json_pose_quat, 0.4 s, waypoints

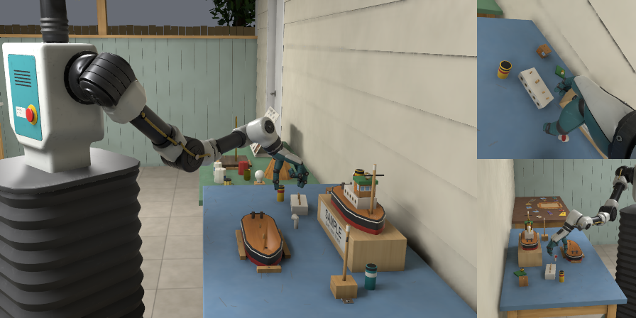R 658 -245 107, -3 -6 -100, 89 -46 0, 73, tips 15 3 124, 23 91 125, 6 90 125, -10 40 66, -21 39 60. Base. Camera -624 -1142 577, 73 64 -24, 66 -75 1
{"arm": {"position": [0.658, -0.245, 0.107], "rotation": [0.018, 0.855, 0.518, -0.029], "gripper": 0.073, "thumb": [0.015, 0.003, 0.124], "index": [0.023, 0.091, 0.125], "middle": [0.006, 0.090, 0.125], "ring": [-0.010, 0.040, 0.066], "little": [-0.021, 0.039, 0.060]}, "base": [0.000, 0.000, 0.000]}

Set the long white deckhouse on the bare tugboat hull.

{"arm": {"position": [0.659, -0.241, 0.108], "rotation": [0.020, 0.855, 0.518, -0.030], "gripper": 0.072, "middle": [0.006, 0.091, 0.125], "ring": [-0.010, 0.040, 0.065]}, "base": [0.027, 0.051, -0.073]}
